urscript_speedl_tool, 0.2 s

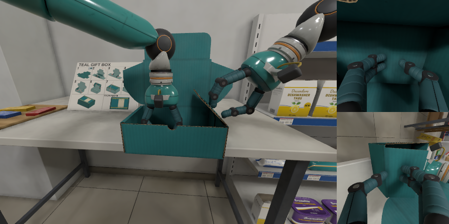R 131 84 298, -65 75 13, -75 -66 0, 26, tips 0 -20 144, 12 25 146, -12 21 145. L -17 174 332, 1 100 1, -100 1 9, 26, tips 0 21 143, 12 -22 145, -12 -22 145. Base. Head 5 18. Camera 192, 0 30 95, 100 0 0

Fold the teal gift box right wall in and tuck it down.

speedl(in_tool([0.010, -0.026, 0.073, 0.53, -0.03, 0.02]), a=5) # right
rq_move(182) # right
set_thumb([0.000, -0.061, 0.016]) # right
set_index([0.000, 0.028, 0.011]) # right
set_middle([0.000, 0.051, 0.013]) # right
speedl(in_tool([0.000, 0.000, 0.000, 0.00, 0.00, 0.00]), a=5) # left
rq_move(188) # left
set_thumb([0.000, 0.000, 0.000]) # left
set_index([0.000, 0.000, 0.000]) # left
set_middle([0.000, 0.000, 0.000]) # left
set_base([0.000, 0.000, 0.00])
set_head([0.00, 0.00])
